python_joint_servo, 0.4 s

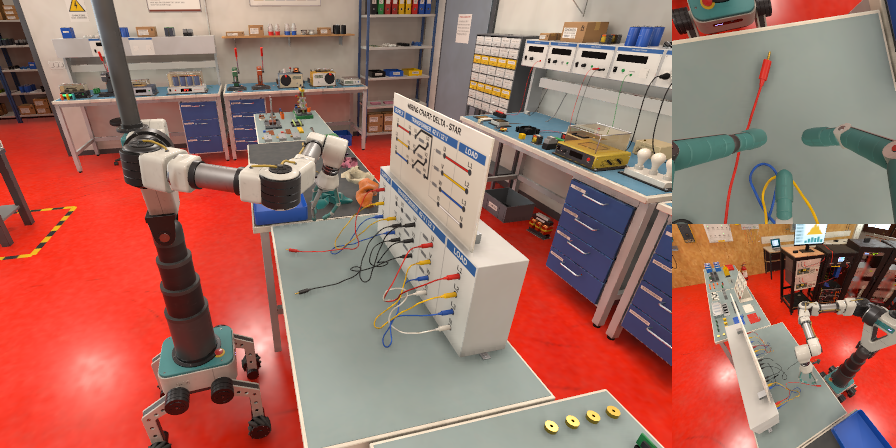R joints 86 34 -86 102 101 -82 22, 539 -31 964, -18 26 -95, 72 69 6, 35, tips 0 -24 200, 21 12 200, -21 12 200. Torso joints 394. Base. Camera 258 -1279 1619, 24 85 -48, 96 -28 -1
arm.servo_j([1.495, 0.602, -1.507, 1.776, 1.764, -1.425, 0.380])
arm.gripper.move(0.035)
arm.move_thumb(0.000, -0.024, 0.200)
arm.move_index(0.021, 0.012, 0.200)
arm.move_middle(-0.021, 0.012, 0.200)
torso.move(0.394)
base.move(0.000, 0.000, 0.000)

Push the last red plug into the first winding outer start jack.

arm.servo_j([1.486, 0.605, -1.566, 1.714, 1.909, -1.416, 1.181])
arm.move_thumb(0.000, -0.023, 0.199)
arm.move_index(0.020, 0.012, 0.199)
arm.move_middle(-0.022, 0.013, 0.200)
torso.move(0.395)
